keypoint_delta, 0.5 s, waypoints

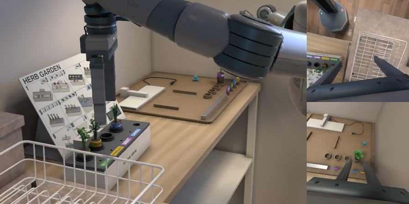R 350 557 2169, -51 83 23, 41 0 91, 46. L -112 365 1021, 0 100 0, -7 0 -100, 128. Base. Camera 697, -1 33 94, 100 2 0

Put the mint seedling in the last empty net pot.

R457570517501501501502500501 L500500500 B500500500
